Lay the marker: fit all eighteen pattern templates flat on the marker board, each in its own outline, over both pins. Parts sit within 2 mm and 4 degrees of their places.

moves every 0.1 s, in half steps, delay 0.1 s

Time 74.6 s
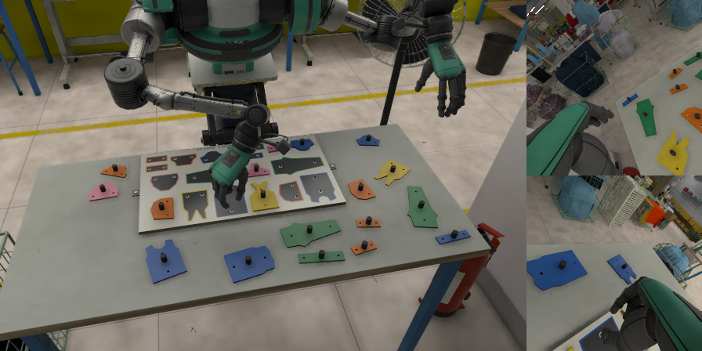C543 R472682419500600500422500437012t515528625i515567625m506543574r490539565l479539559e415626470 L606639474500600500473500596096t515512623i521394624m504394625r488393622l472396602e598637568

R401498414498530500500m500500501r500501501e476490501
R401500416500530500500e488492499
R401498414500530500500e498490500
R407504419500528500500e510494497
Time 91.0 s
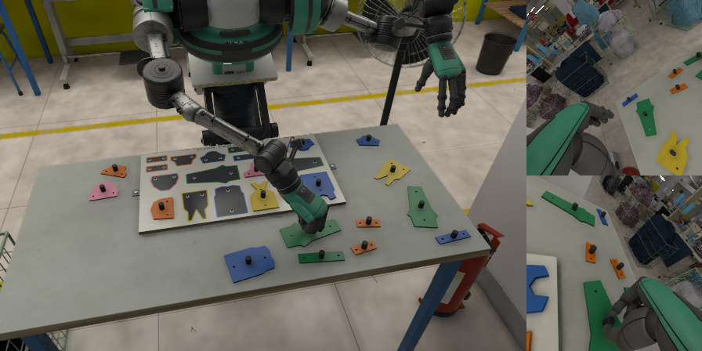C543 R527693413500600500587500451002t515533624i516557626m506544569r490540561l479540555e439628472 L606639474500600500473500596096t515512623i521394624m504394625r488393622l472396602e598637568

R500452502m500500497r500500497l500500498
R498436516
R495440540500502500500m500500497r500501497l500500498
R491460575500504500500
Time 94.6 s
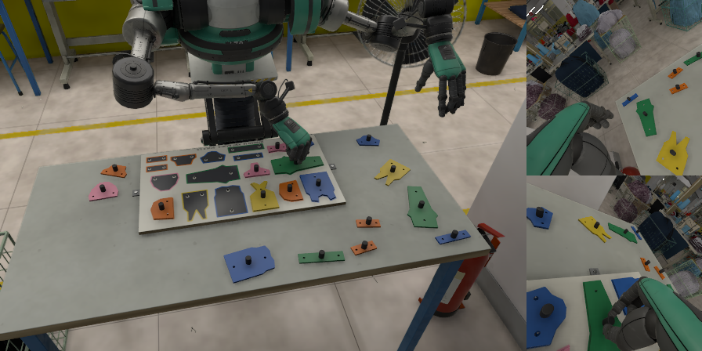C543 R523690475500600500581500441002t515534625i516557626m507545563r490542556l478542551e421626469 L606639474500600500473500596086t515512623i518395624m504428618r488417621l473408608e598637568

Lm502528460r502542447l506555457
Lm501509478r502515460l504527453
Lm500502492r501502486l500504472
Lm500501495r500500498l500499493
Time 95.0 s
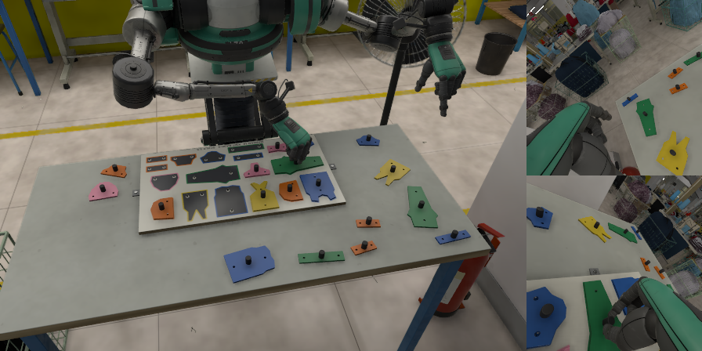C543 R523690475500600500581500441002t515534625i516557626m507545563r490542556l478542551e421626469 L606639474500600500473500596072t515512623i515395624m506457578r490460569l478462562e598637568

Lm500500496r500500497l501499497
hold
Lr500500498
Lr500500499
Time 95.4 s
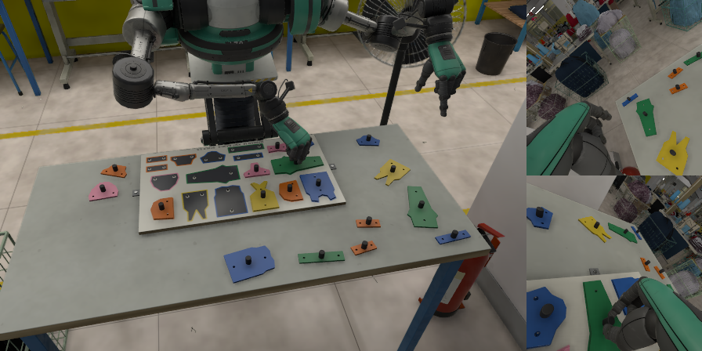C543 R523690475500600500581500441002t515534625i516557626m507545563r490542556l478542551e421626469 L606639474500600500473500596072t515512623i515395624m506456575r490460566l479461560e598637568

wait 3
R500502500t501506498i501494498 L502512486500496500500t500495502i500511502
Rt500501500i500499500 L506528466500492500500t500490502i500516502
Rt500499500i500501500 L512556433500486500500t500489501i500516501
Rt500498500i500502500 L517576407500482500500t500488500i500511500
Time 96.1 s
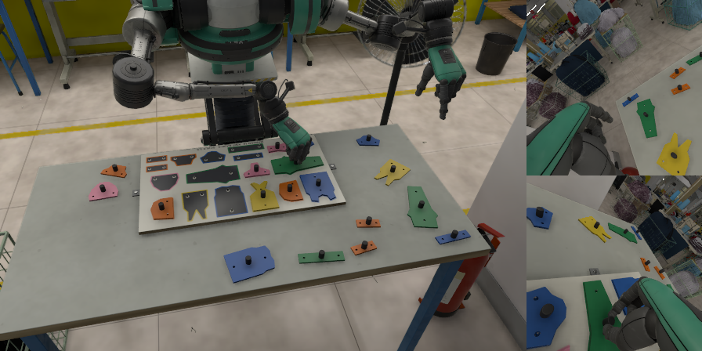C543 R523690475500600500581500441004t515532625i516558626m507545563r490542556l478542551e422626469 L607644467500600501468499595055t515503625i515410626m506456575r490460566l479461559e599634566

Rt500498500i500502500 L520588394498478500500t500490500i500511500e494510427
Rt500497500i499503500 L521588390498478500500t500489500i500512500e475546404
Rt500494500i499508500m500500502r500498502l500499501 L515584387498478498500t500489500i500511500
R500496500t500497500i499507499m500499506r500498506l501498505 L515580387498478498500t500490500i500511500
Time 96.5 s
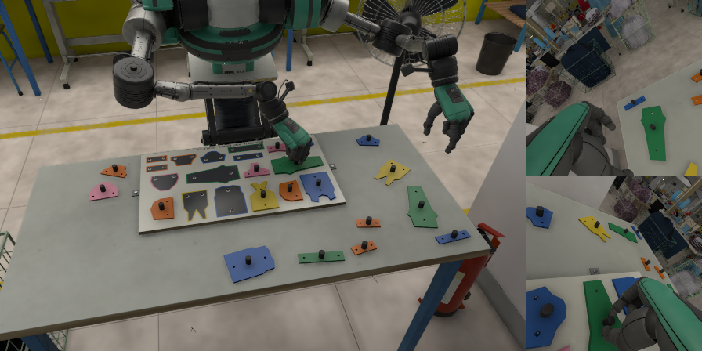C543 R523691475500600500581500441010t515529625i515562626m507545563r490542556l478542551e422626469 L612662446499600501454499589035t515490625i515423626m506456574r490460566l479461559e596640548

R498478500i500504499m500499504r500499505l500498504e500484496 L515574389498478498500t500490500i500506500
R496460500m500499507r500500504l501498504e497474494 L517568389498478498500t500491500i500504500
R485454494498504500500m500501504r500500502l501499504e483470494 L519560391498478496500t500501500i500503500
R465460488500506500500r500500502l501500504 L516552395498480496500t500491498i501513497m500500499r500499499l500500499
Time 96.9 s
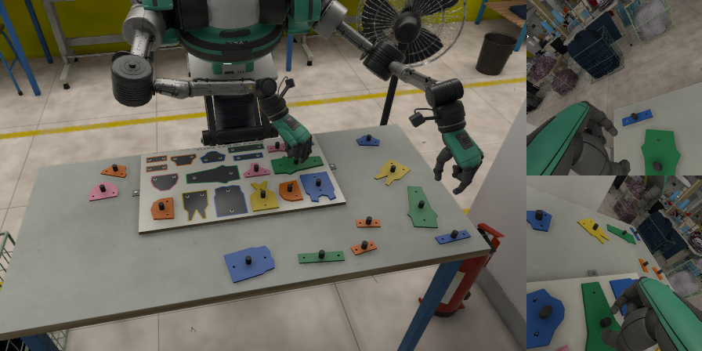C543 R522685474500600499581500441012t515527625i515566625m507544571r490540562l479539556e420622468 L616676424499600501441499581022t515480625i515430626m506457574r490460566l479461559e584643525

R431472472500512500500m500500502r500500502 L511546419498484496500t500497500i500501500m501500500r500499500l500501500
R398482460500518500500r500500502 L506538446498490498500t500490498i500506498m500500499r500500499l500500499
R379478452500522500500r500500502l500500501e381480522 L503524474498494498500t500499500i499494501m500500501r500500501l500500501
R375470453502522500500m499500502r500500502e377470534 L499508490
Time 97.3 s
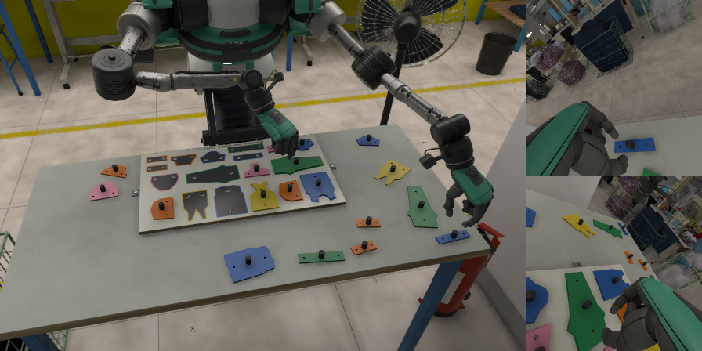C543 R507680468500600499575499434012t515527625i515566625m507544572r490540564l479539559e402619471 L618684412499600501435499576013t515474624i516436624m506457574r490460566l479461559e575637510

R375466453502522502500e380470547 Lt500502501
R375466453500522502500m500500502e382474559
R373466453500522502500e393474568
R372468455500522500500e400480579
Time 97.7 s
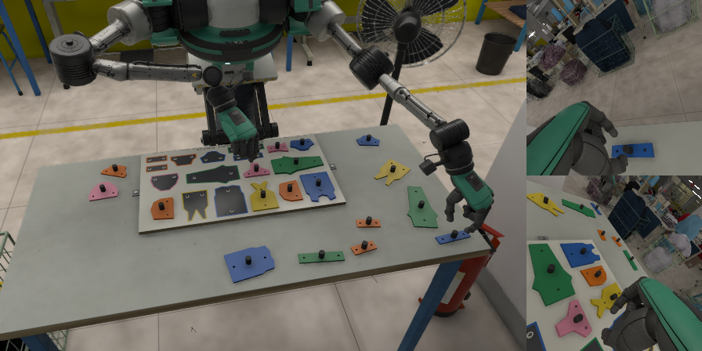C543 R481673459500600499563499423012t515527625i515566625m506544574r490540566l479539560e378613482 L618685411500600500434500575017t515476624i515431625m506457575r490460567l479461560e574637510

R374466455502522500500e408480586
R374468457502522502500
R374468459500522502500
R374468459500522502500
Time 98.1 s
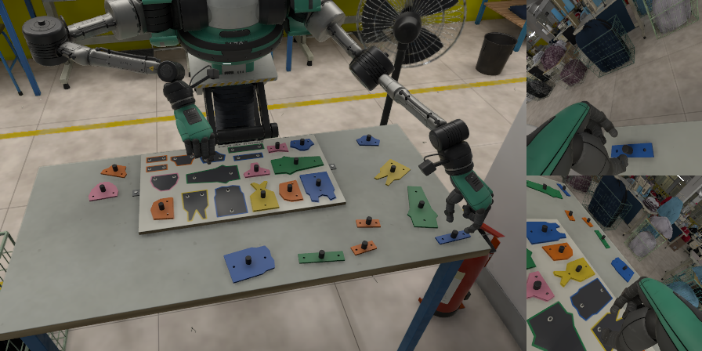C543 R452666449500600500549500413012t515527625i515566625m507544574r490540566l479539560e360610501 L618685411500600500434500575017t515476624i515431625m506457575r490460567l479461560e575637510

R374468461500524500500
R372470461500524500500
R371472463500522502500
R371472463502522502500
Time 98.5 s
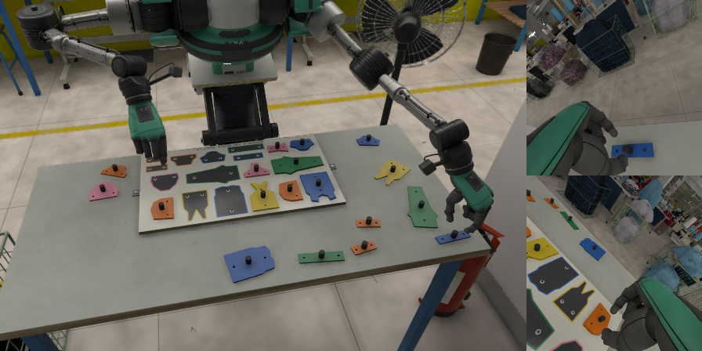C543 R426660442500600500534500406012t515527625i515566625m507544574r490540566l479539560e352610519 L618685411500600500434500575017t515476624i515431625m506457575r490460567l479461560e575637510

R373472465500522500500
R373474467500522500500
R373476467500522502500
R375476469500522502500e495504530
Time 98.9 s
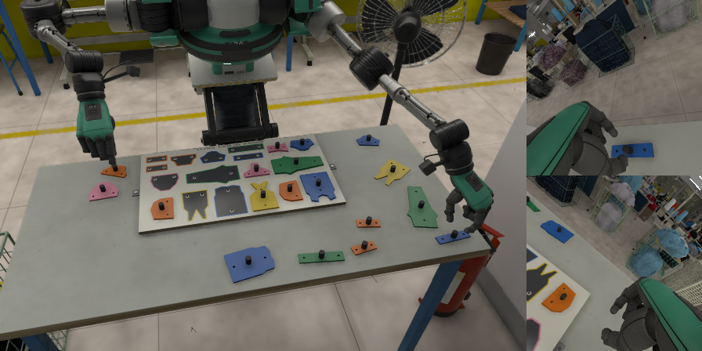C543 R403655436501600500521500402012t515527625i515566625m507544574r490540566l479539560e349609530 L618685411500600500434500575017t515476624i515431625m506457575r490460567l479461560e575637510

R402484477500518500500e496508516
R437490485500512500500
R471496493
hold
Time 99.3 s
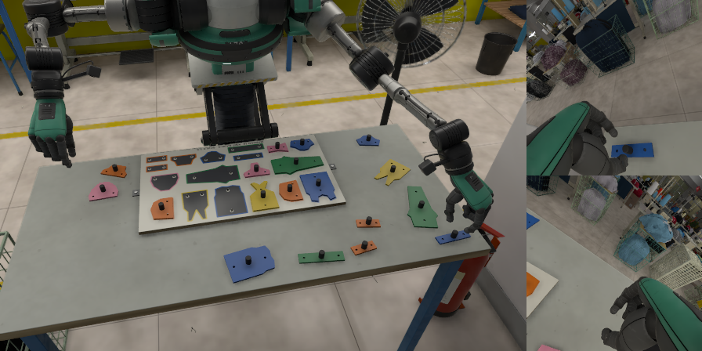C543 R385652432501600500510500401012t515527625i515566625m507544574r490540566l479539560e349610533 L618684411500600500434500575017t515476624i515431625m506457575r490460567l479461560e574637510

hold
hold
hold
R500498500 L502528500t500497500i500502500
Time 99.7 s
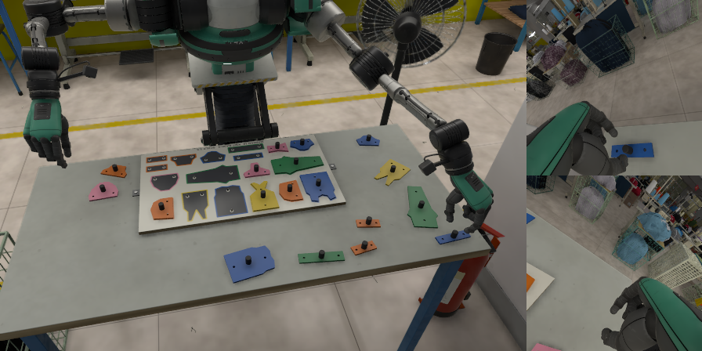C543 R385652432500600500510500401012t515527625i515566625m507544574r490540566l479539560e349610533 L618685411500600500434500575017t515476624i515431625m506457575r490460567l479461560e574637510

L504552500t500494500i500504500
L502550502i500505500
L500524500t500495500i500505500
L500508500t500496500i500505500
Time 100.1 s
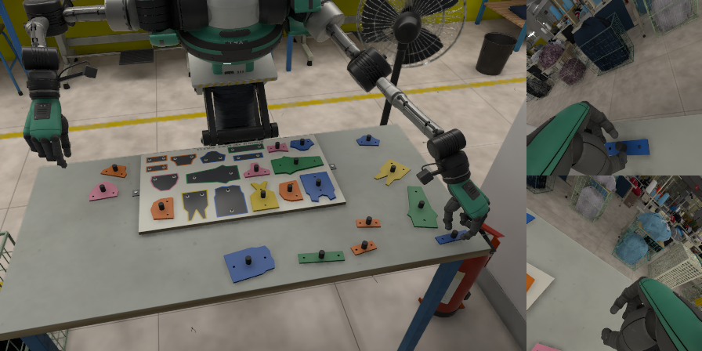C543 R385652431500600500510500401012t515527625i515566625m507544574r490540566l479539560e349610533 L618693411500600500434500575010t515470624i515435625m506457575r490460567l479461560e572638509

Lt500496500i501505500
R500500500 Lt500496500i501505500
Lt500496500i501505500
Lt500499500i500501500r500500499
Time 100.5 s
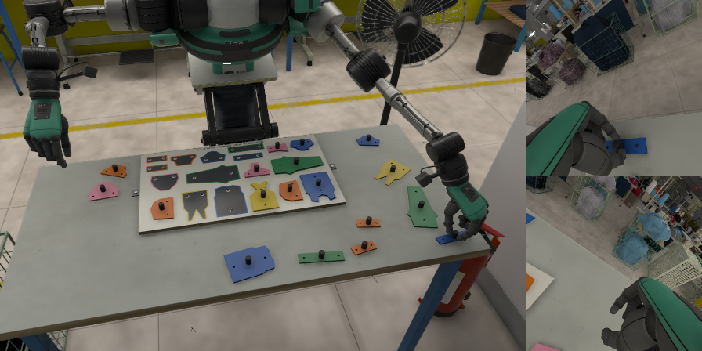C543 R385652431500600500510500401012t515527625i515566625m507544574r490540566l479539560e349610533 L618693411500600500434500575003t515467625i516440626m506457575r490460567l479461560e572638509

Lt500495498i500505498m500500498r500500498l500500499
Lt501491497i501509497m500500497r500500497l501500497
Lt501490497m500500497r500500497
L500494500t501490497i502510497m500500497r500500497l501499497
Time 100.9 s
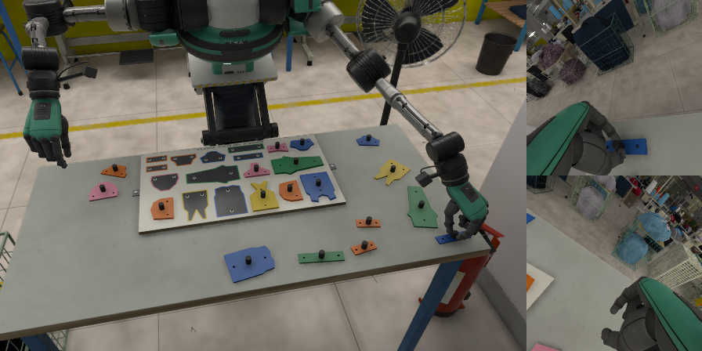C543 R385652431500600500510500401012t515527625i515566625m507544574r490540566l479539560e349610533 L618693411500600500434500575002t515466624i516441625m506456573r490460564l479461558e572638509

L500474500m500500497r500500497l501500497
L498450502m500500497r500500497
L487438511m500500497r500500497l500500498
L465442522
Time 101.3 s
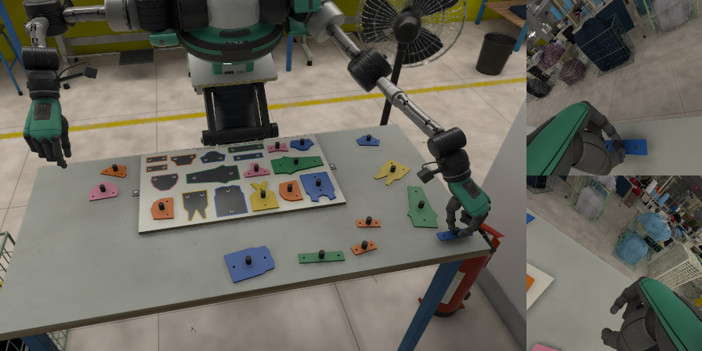C543 R385652431500600500510500401012t515527625i515566625m507544574r490540566l479539560e349610533 L617685412500600500434500575001t515465624i516442625m506456569r490460560l479461555e575638511

L431464540500500500500m500500497r500499497l500500498
L401486557
L383500569500502500500m500500497l500499498e526550575
L379500571m500500497r499499498
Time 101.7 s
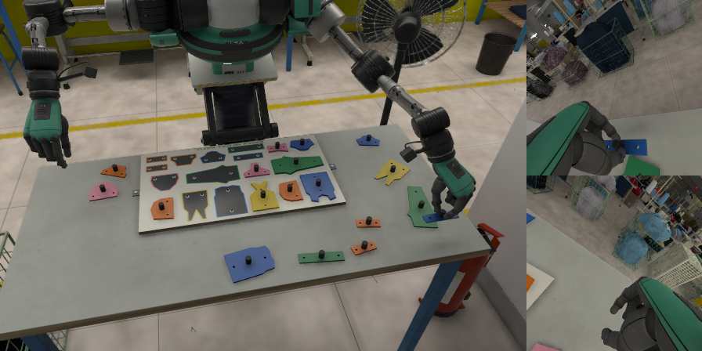C543 R385652431500600500510500401012t515527625i515566625m507544574r490540566l479539560e349610533 L602680420501600499434501575001t515465624i516442625m506456566r491459558l479461553e580648525

L379502569502502502500
L379502569
L379502569502502502500m500499499r500498499l500499499
L379500569502502502500
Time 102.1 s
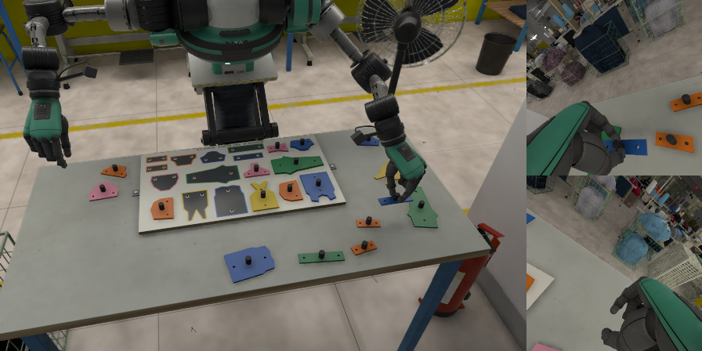C543 R385652431500600500510500401012t515527625i515566625m507544574r490540566l479539560e349610533 L575680436501600499435502576002t515465624i516442625m507456563r490458556l478459551e581655535

L379500569
L379500569502502502500e483524510
L379502569e477524503
L379502569
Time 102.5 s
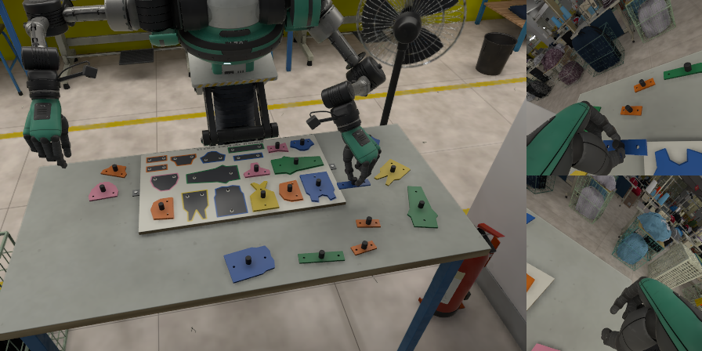C543 R385652431500600500510500401012t515527625i515566625m507544574r490540566l479539560e349610533 L551680450501600499436502577002t515465624i516442625m507455563r490457556l478458551e578660538

L377500568502502500500
L384498565
L407500552
L433500537502502502500e473512487
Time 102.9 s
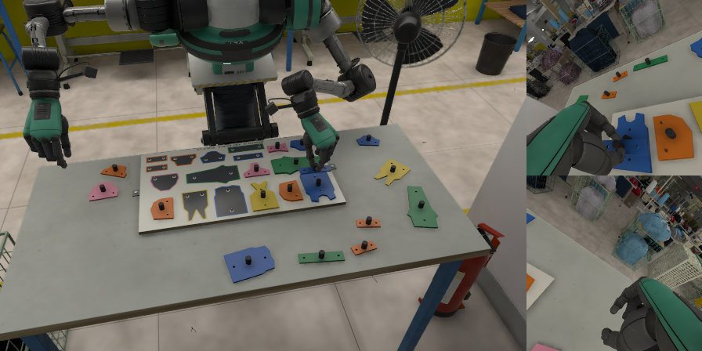C543 R385652431500600500510500401012t515527625i515566625m507544574r490540566l479539560e349610533 L530680461501600499437502577002t515465624i516442625m507455563r490457556l478458551e569666536

L449500526e501486474
L451498523e541434442
L453500525e553404424
L446500532502500500500e538388412
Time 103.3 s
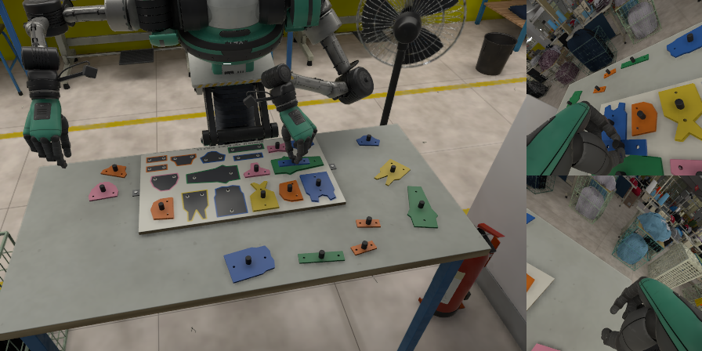C543 R385652431500600500510500401012t515527625i515566625m507544574r490540566l479539560e349610533 L519680467500600499437501578002t515465624i516442625m507455563r490457556l478458551e574656526

L431500542e507390402
L422498547e477392399
L407500556502502500500e442398395
L396500561e407406399
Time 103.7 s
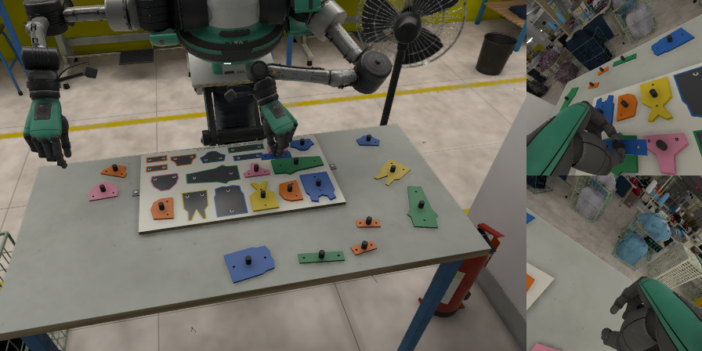C543 R385652431500600500510500401012t515527625i515566625m507544574r490540566l479539560e349610533 L505680475500600499438501578002t515465624i516442625m507455563r490457556l478458551e571635506

L412510550e408434425
L440522533e430464458
L470530517e460480479
L491530507e479480488
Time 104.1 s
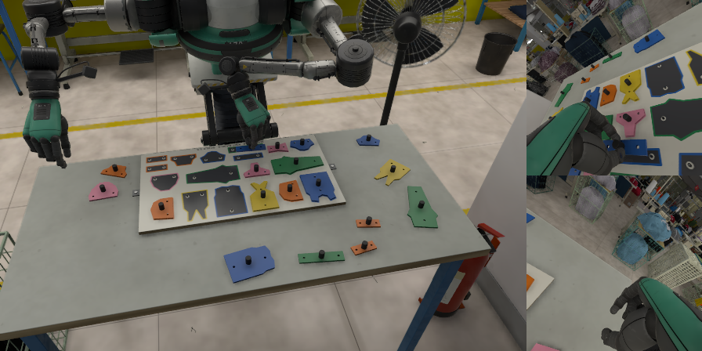C543 R384652431500600500510500401012t515527625i515566625m507544574r490540566l479539560e349610533 L489684484500600499438501579002t515465624i516442625m507455563r490457556l478458551e556625495

L500522502e493486495
hold
L500500500500500500500t502491497
hold
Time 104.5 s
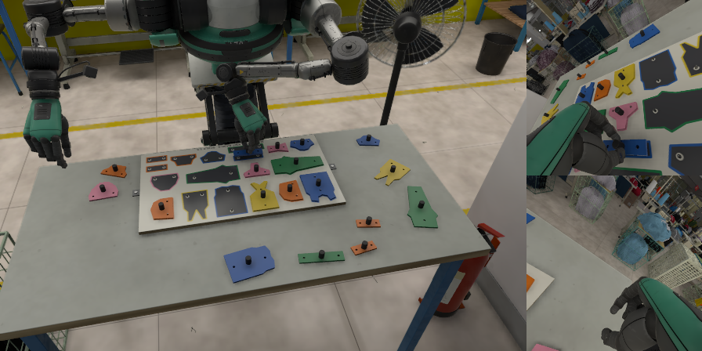C543 R385652431500600500510500401012t515527625i515566625m507544574r490540566l479539560e349610533 L489687485500600500438500579002t515465624i516442626m507455563r490457556l478458551e555623495

hold
L498498500500498500500e494494497
L498500502500496500500e491490495
L498504502500496500500e491488493
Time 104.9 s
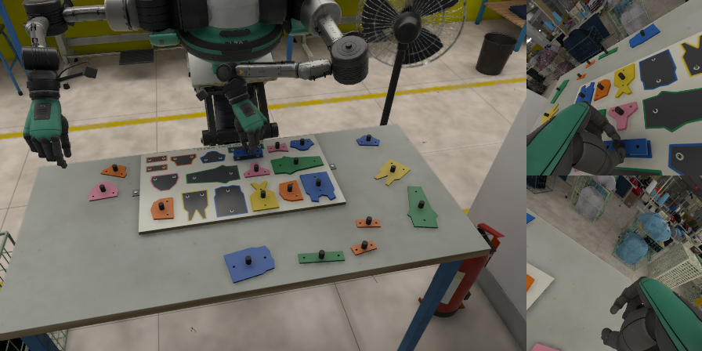C543 R385652431500600500510500401012t515527625i515566625m507544574r490540566l479539560e349610533 L489687485500600500437500578002t516465624i516442625m507455563r490457556l478458551e554622494

L500508500e493490495
L500510500e494492497
L500510500
L500512500
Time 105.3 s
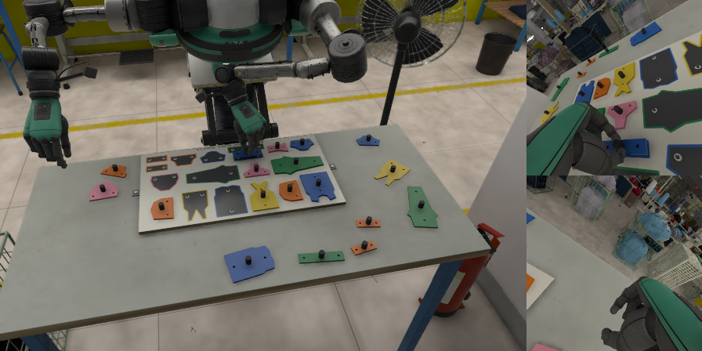C543 R385652431500600500510500401012t515527625i515566625m507544574r490540566l479539560e349610533 L489689485500600500436500577002t516465624i516442625m507455563r490457556l478458551e553621493

L500510500
hold
hold
hold
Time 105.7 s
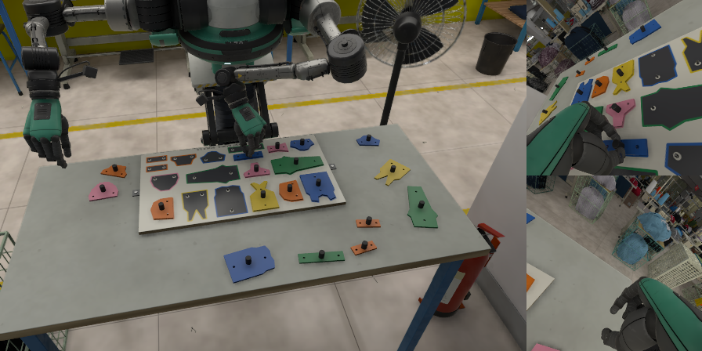C543 R385652431500600500510500401012t515527625i515566625m507544574r490540566l479539560e349610533 L489691485500600500436500577002t516465624i516442626m507455563r490457556l478458551e553622493

Lt501495499i500505498
L500500500t500501500i500501500
L500502500i500499500
Lt500501500i500498500
Lt500502500i500498500
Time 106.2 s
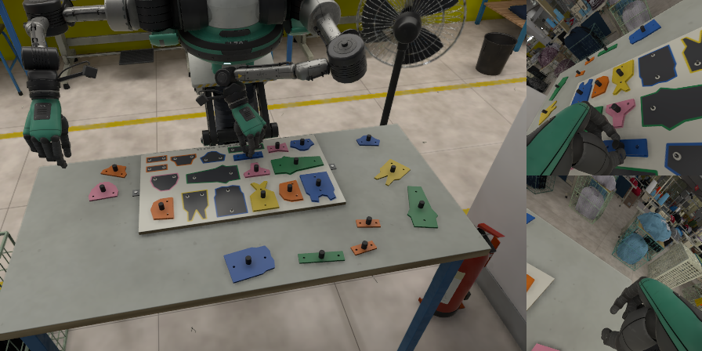C543 R385652431500600500510500401012t515527625i515566625m507544574r490540566l479539560e349610533 L489691485500600500437500577005t515467624i516440626m507455563r490457556l478458551e553622493

L500496500t500503500i500497500
L500478500t500505500i499495500m500501504r500502504l500501503
L500458498r500501503
L508452485m500501508r500502507l501502506e510462499
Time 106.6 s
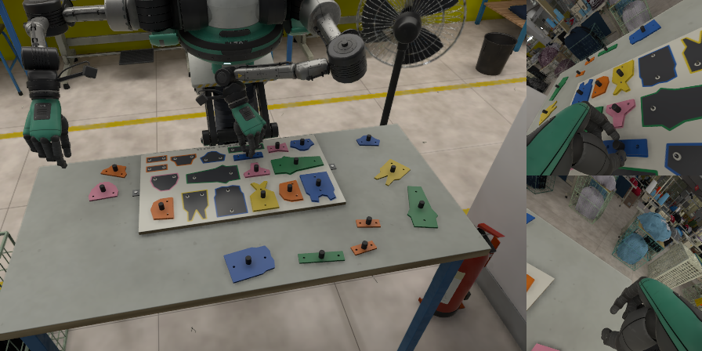C543 R385652431500600500510500401012t515527625i515566625m507544574r490540566l479539560e349610533 L488687484500600500436500577011t515471624i515435626m507456566r490458558l478459553e554620493

L518460468500498500500m500500505r500500504e520454502
L536478434500494500500m500499504r500500504l500500503e535462510
L549492403500492500500m500500502r500500502l500500502e545476515
L559500386500492500500m500500502r500500502l500500502e544482517
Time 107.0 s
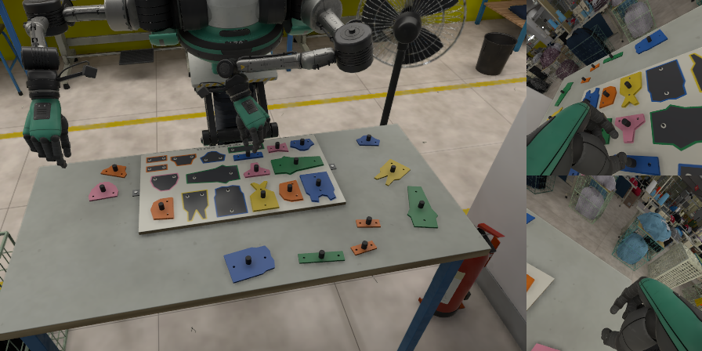C543 R384652431500600500510500401012t515527625i515566625m507544574r490540566l479539560e349610533 L493682475500600500435500576012t515472624i515434626m507456571r490458563l478460557e560613495

L562498384500494500500m499500502e536486516
L561498386500494500500m499500502r500501501e527488513
L559498386498492500500r500501501l501500501e515492508
L559500386498492500500e504496502
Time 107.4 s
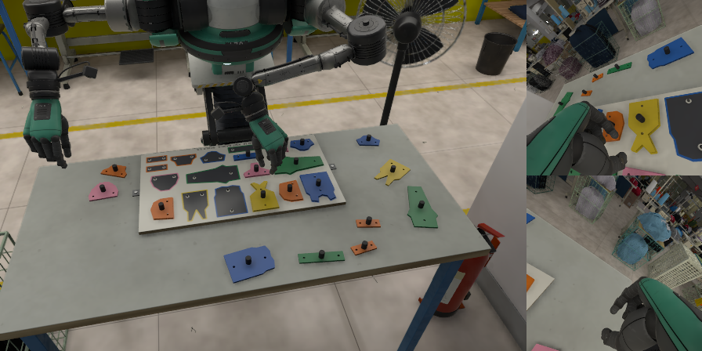C543 R385652431500600500510500401012t515527625i515566625m507544574r490540566l479539560e349611533 L506682452500600501431499572012t515472624i515434626m506456573r490459565l478461559e565610498

L559500386498492500500m500500501r500501501e498500500
L559500386498494500500e489504495
L559500386498494500500e479508490
L557498386498492500500e468510484
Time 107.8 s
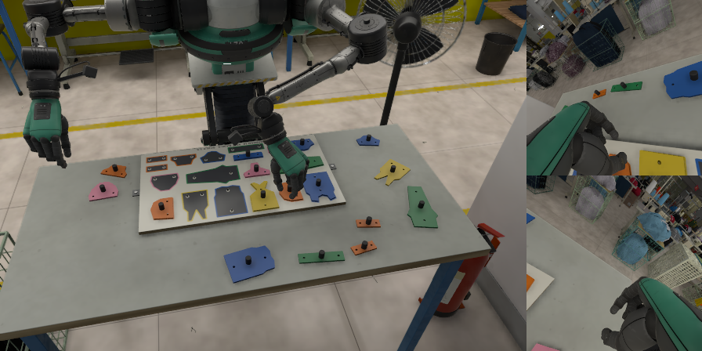C543 R385652431500600500510500401012t515527625i515566625m507544574r490540566l479539560e349610533 L518682428500600501427500569012t515472624i515434626m506457574r490460566l479461560e563611497

L557500386498492500500e456514481
L557500386498492500500e442518477
L555502392498494500500e428528478
L540518418498496500500e428536482
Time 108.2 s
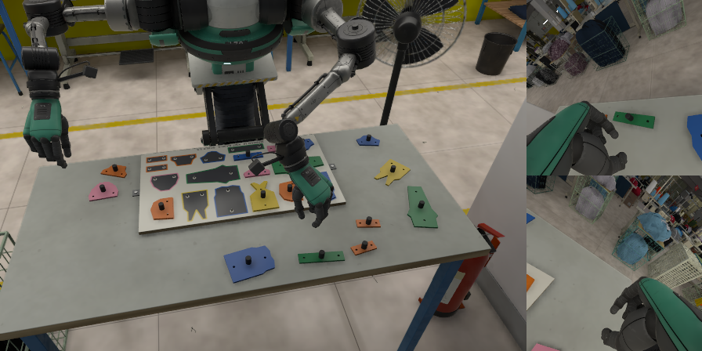C543 R385652431500600500510500401012t515527625i515566625m507544574r490540566l479539560e349610533 L530682405500600501424499564012t515472624i515434626m506457574r490460566l479461560e552615492

L524534448496496500500
L511532475
hold
hold
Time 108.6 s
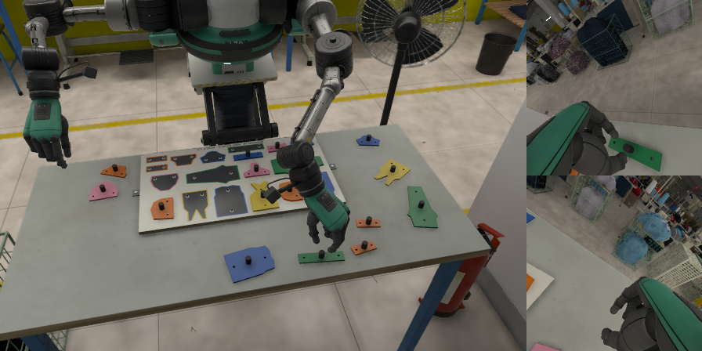C543 R385652431500600500510500401012t515527625i515566625m507544574r490540566l479539560e349610533 L535687395500600500422500563012t515472624i515434626m506457574r490460566l479461560e543620491

hold
hold
L498522500t500498500i500504500
L498540500502500500500t500496500i500506500
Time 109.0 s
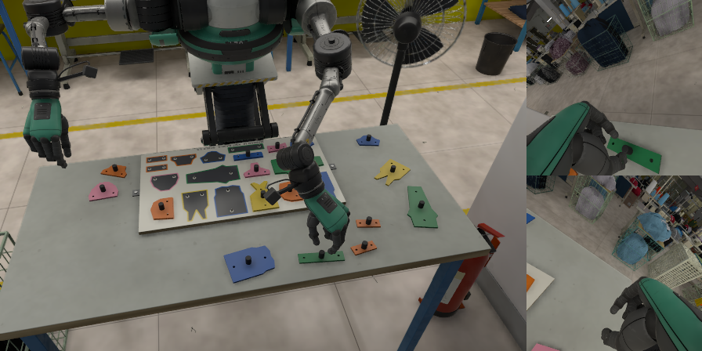C543 R385652431500600500510500401012t515527625i515566625m507544574r490540566l479539560e349610533 L535688395500600499422501563011t515472624i515434626m506457574r490460566l479461560e543620491

L498540502t500496500i501506500
L500522502t500496500i501506500
Lt500496500i501506500
Li500506500
